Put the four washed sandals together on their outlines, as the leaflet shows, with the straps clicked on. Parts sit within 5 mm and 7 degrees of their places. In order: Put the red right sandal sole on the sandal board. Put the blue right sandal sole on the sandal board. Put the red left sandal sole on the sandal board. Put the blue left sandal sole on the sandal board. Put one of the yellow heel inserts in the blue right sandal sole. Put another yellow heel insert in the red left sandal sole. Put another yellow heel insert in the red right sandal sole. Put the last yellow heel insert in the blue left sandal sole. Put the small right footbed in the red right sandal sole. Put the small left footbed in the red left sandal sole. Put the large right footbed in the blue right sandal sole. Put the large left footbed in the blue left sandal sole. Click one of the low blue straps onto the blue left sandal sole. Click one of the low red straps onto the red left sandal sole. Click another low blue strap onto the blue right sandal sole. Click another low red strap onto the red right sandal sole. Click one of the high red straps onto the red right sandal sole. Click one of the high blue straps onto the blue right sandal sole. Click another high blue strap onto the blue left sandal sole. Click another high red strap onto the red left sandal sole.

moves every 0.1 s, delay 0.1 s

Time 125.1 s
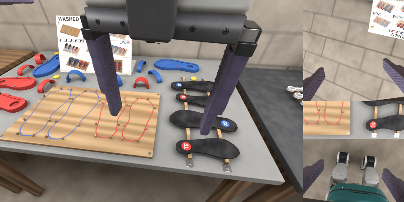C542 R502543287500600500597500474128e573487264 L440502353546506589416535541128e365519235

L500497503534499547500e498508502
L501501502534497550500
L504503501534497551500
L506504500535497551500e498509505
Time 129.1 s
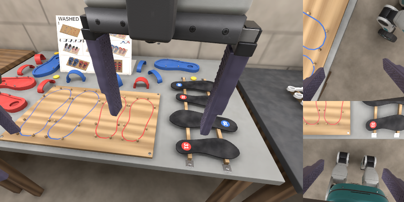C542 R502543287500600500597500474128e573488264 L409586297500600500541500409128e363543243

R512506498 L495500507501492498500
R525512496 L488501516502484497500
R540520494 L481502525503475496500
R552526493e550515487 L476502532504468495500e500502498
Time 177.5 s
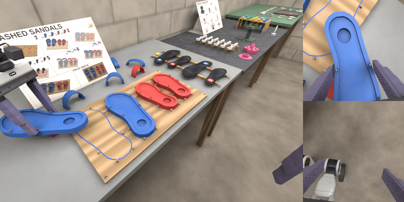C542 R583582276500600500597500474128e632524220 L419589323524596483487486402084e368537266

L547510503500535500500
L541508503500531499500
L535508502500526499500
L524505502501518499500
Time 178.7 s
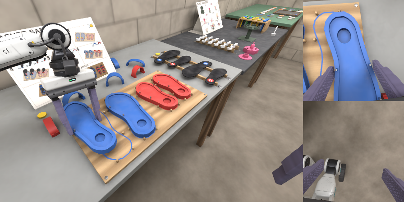C542 R583582276500600500597500474128e632525220 L447595325509596472430486430084e385537293

L521506500
L514511500500500499500
L508513500
L503513500
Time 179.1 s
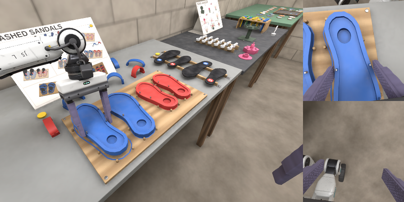C542 R583582276500600500597500474128e632525220 L454599325509596472430486430084e389538298

L502511500
L501506500
hold
hold
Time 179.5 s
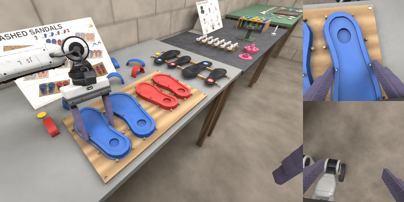C542 R583582276500600500597500474128e632525220 L455603325509596472430486430084e390540298

L499500500500500500527
hold
hold
hold
L500498500
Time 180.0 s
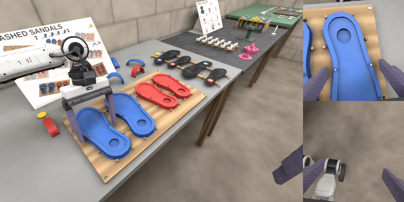C542 R583582276500600500597500474128e632525220 L455603325509596472430486430111e390540298

L500487500e501492502
L500474500
L497469501
L491471503501500501500
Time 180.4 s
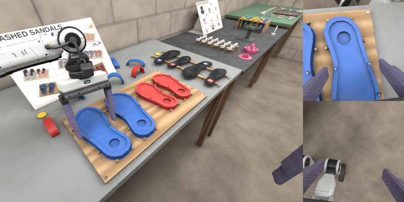C542 R583582276500600500597500474128e632525220 L455595326509596472430487430111e390538298

L475480509503500501500
L459490515505501502500
L447498520506501502500
L441502523507500502500
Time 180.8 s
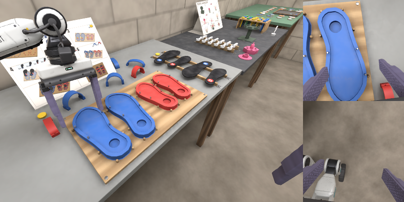C542 R583582276500600500597500474128e632525220 L442588330507597478429489430111e386535294

L438504523508500503500
L437504523508501503500
L438504523508501503500
L439504523508500503500
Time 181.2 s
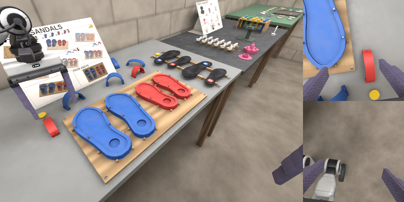C542 R583582276500600500597500474128e632525220 L414589340504599488429495430111e377536284

L445503521508500503500
L454502518507501503500
L468502513
L481501508503500502500
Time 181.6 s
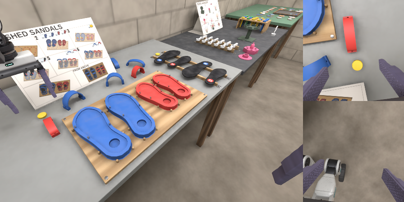C542 R583582276500600500597500474128e632525220 L392591348501600498429500430111e373537278

L492501504
L498500501
hold
hold
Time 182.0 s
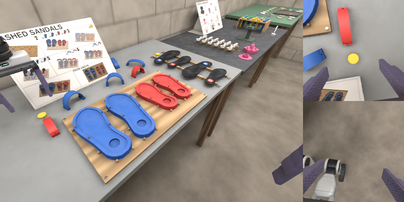C542 R583582276500600500597500474128e632525220 L389591350500600500429500430111e373537277

hold
hold
L501500500
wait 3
L500508500500500500460
L500515500500500500460
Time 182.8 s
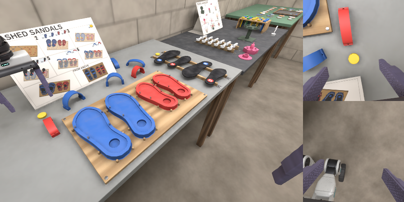C542 R583582276500600500597500474128e632525220 L389591350500600500429500430111e373537278

L500519500500500499460
L500519499
L500521499500500500464
L500523500
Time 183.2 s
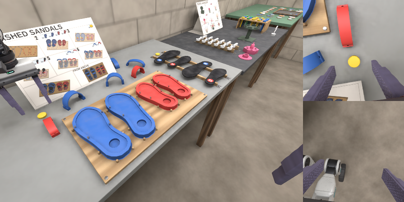C542 R583582276500600500597500474128e632525220 L389598350501600500429500430071e372538277

L500522500
L499519500
L499511500
hold
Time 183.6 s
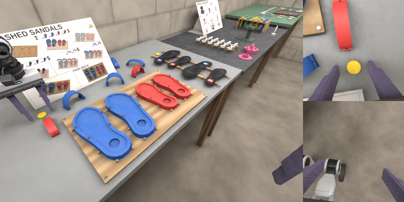C542 R583582276500600500597500474128e632525220 L389608350500600500429500430054e372540276

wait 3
L500500500500500500460
L500500500500500500460
L500500500500500500460
L500500500500500500460
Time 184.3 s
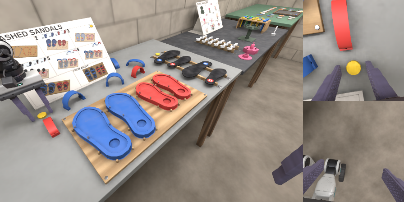C542 R583582276500600500597500474128e632525220 L389608350500600500429500430048e372540276

L500500500500500500469
hold
L501493500
L501480500
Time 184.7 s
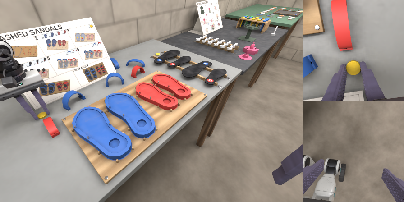C542 R583582276500600500597500474128e632525220 L389608350500600500429500430030e372540276

Re500500499 L506468498500497500500e501491502
L516462497499493500500
L530465494499487500500
L546476491499481500500
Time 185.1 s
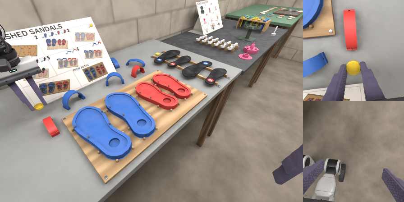C542 R583582276500600500597500474128e632524220 L394594349500600500434500425030e372537277

L557486489500476500500
L562496488500473500500
L564503487499472499500
L564506487499472499500
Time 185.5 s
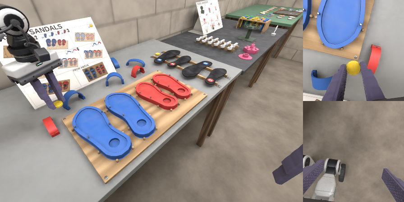C542 R583582276500600500597500474128e632524220 L419589344499600501466500406030e376535282

L564505487500473499500e521495525
L564505488500473499500
L564505488500472499500
L564505488500472499500
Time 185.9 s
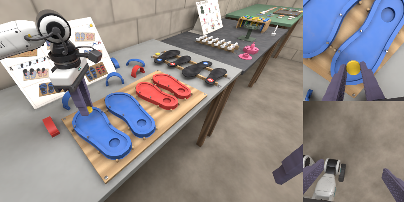C542 R583582276500600500597500474128e632524220 L447591339499600500507500400030e385534294

L563505487500472499500
L562505487500472499500
L556504489500475499500
L546504492500480499500
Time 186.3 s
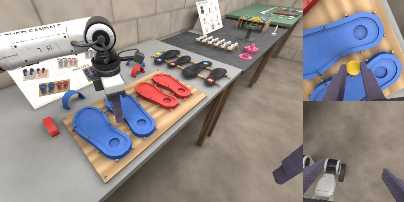C542 R583582276500600500597500474128e632524220 L474593333500600500546500411030e402534306

L531503494501486499500
L517501497501492500500e513496505
L507500498500497500500
L503500499
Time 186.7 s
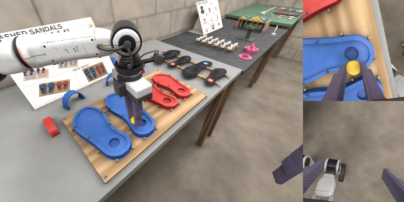C542 R583582276500600500597500474128e632524220 L486594331499600501561501421030e413533312

L500500500500500499500
L500500501
hold
L503501504
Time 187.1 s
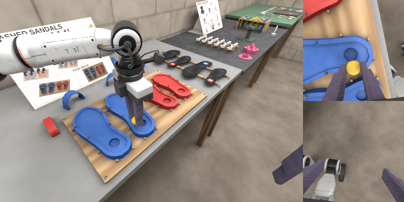C542 R583582276500600500597500474128e632524220 L486594331500600500562500421030e414533312

L509504510
L510508512
L508512508
L504514504500500500500
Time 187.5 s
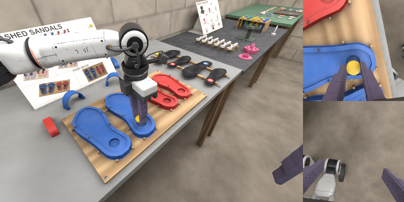C542 R583582276500600500597500474128e632524220 L489597335500600500562500421030e417534313

L502514502
L500510501
hold
L500501500
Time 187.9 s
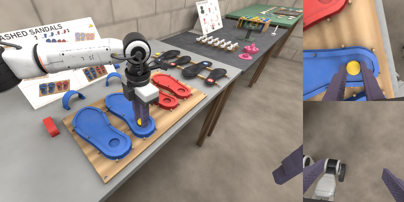C542 R583582276500600500597500474128e632524220 L490602335500600500562500421030e418536314

hold
hold
L500501500500500500510
L500501500500500500505
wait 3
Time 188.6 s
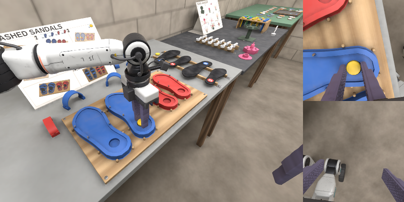C542 R583582276500600500597500474128e632524220 L490602335500600500562500421040e418536314

hold
L500493500
L500482500
L494476501500498500500
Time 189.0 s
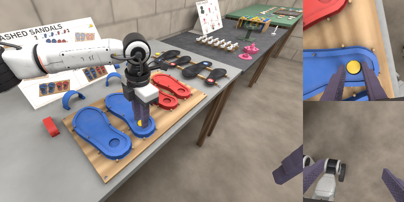C542 R583582276500600500597500474128e632524220 L490601335500600500562500421035e418536314

L484477502501496499500
L469484504502492497500
L453493505504488496500
L441499507505485496500
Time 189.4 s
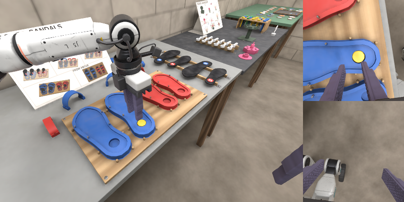C542 R583582276500600500597500474128e632524220 L483592336502600502567500426035e411533311

L437501507505484495500
L437501508505483496500
L436502508505483497500
L436502508506484497500
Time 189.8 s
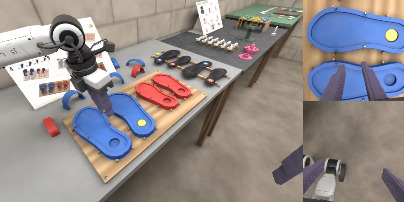C542 R583582276500600500597500474128e632524220 L457592339508599511583500444035e387535295

L436501508506484497500
L436501508506483498500
L435501508507483498500
L435501509507484498500
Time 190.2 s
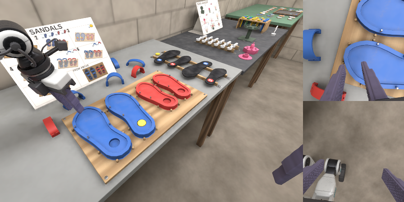C542 R583582276500600500597500474128e632524220 L428592343508597522594500466035e371537274

L435501508507484499500
L435501508507483500500e489502465
Re500501501 L434501508507483500500e493504469
L434500509507483500500e495504473
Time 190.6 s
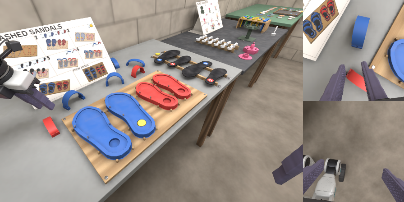C542 R583582276500600500597500474128e632524220 L400592346504594534600500491035e365537256

L434500509508484501500
L434501509507483502500
L436500511507483502500
L438500516508482502500
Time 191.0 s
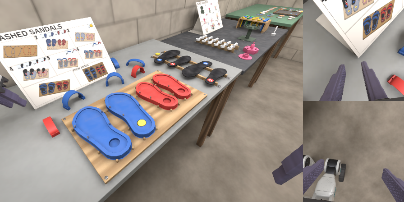C542 R583582276500600500597500474128e632525220 L371593350493590544599500516035e363539246

L438500520509480503500
L438501525509479505500
L439500530509478505500
L445500532508479505500
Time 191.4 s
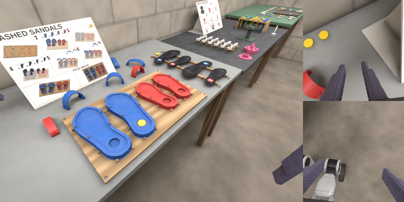C542 R583582276500600500597500474128e632525220 L343593358476583550590500543035e363538249

L454500531507481506500
L467500525506485505500
L479499517504490504500
L489499509502494503500
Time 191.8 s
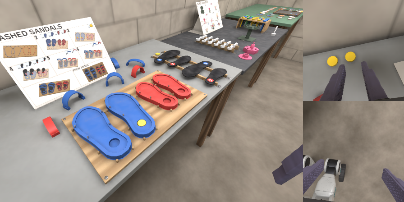C542 R583582276500600500597500474128e632524220 L322593370457576549575500566035e367538264

L497500505
L501500502
hold
hold
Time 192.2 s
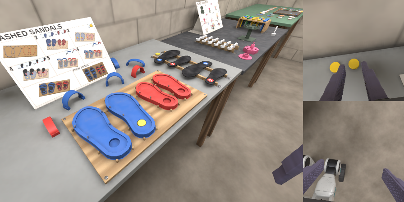C542 R583582276500600500597500474128e632524220 L319593372453574547571500570035e368539267

L492507508500500500509
L484514516
L483521518e513503527
L486523515e515504526
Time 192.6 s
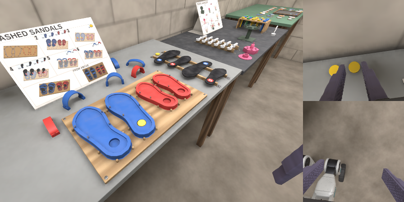C542 R583582276500600500597500474128e632524220 L316596376453575547571500570036e370540272

L491521509
L496519504
L499511501
L500504500
